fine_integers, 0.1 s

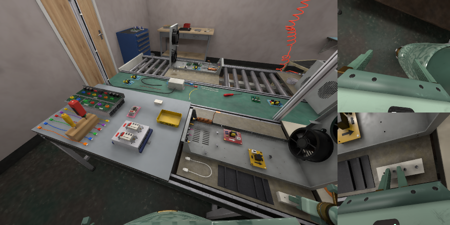R 178 -577 838, 40 -14 -91, -34 -94 0, 18. L 111 325 674, 37 -11 -92, -26 -97 1, 110. Base. Head -2 45. Camera 118 -3 1474, 71 -2 -71, -3 -100 0
17811,-57733,83752,29529,-5232,6552,1795,11117,32523,67374,29988,-3918,5913,11000,0,0,0,-342,7844

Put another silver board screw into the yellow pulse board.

17750,-57767,83525,29522,-5234,6542,1795,11119,32528,67368,29988,-3917,5914,11000,3,-24,4,-345,7844
